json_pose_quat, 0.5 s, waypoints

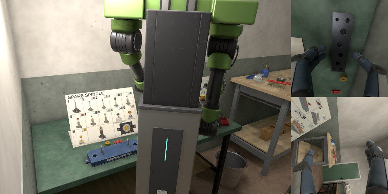R 513 -354 1078, 95 -30 4, -4 2 100, 126, tips 0 -75 146, 12 74 147, -12 74 147. L 696 84 823, 0 0 -100, 82 57 0, 67, tips 0 43 145, 12 -41 146, -12 -42 146. Base. Camera -905 35 1489, 93 8 -37, 10 -99 4
{"right": {"position": [0.513, -0.354, 1.078], "rotation": [0.583, 0.557, 0.410, 0.427], "gripper": 0.126, "thumb": [0.000, -0.075, 0.146], "index": [0.012, 0.074, 0.147], "middle": [-0.012, 0.074, 0.147]}, "left": {"position": [0.696, 0.084, 0.823], "rotation": [0.000, -0.465, -0.885, 0.000], "gripper": 0.067, "thumb": [0.000, 0.043, 0.145], "index": [0.012, -0.041, 0.146], "middle": [-0.012, -0.042, 0.146]}, "base": [0.000, 0.000, 0.000]}

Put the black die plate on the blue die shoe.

{"left": {"position": [0.696, 0.084, 0.794], "rotation": [0.001, -0.465, -0.885, 0.000], "gripper": 0.068, "index": [0.012, -0.042, 0.146]}}
